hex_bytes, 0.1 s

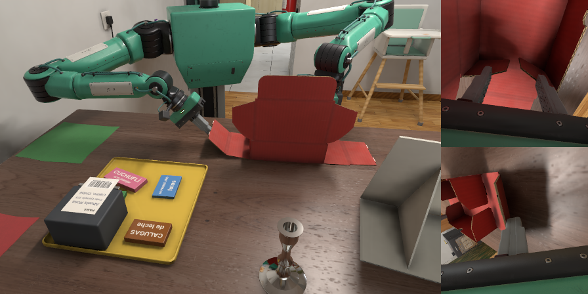R -46 448 800, 69 72 -9, -71 69 11, 0. L 288 422 758, 0 100 -1, 14 1 99, 66. Base. Camera 504, -1 54 84, 100 2 0

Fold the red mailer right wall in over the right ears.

8047F4803800800800FFF7F87FD801800800800665800800800
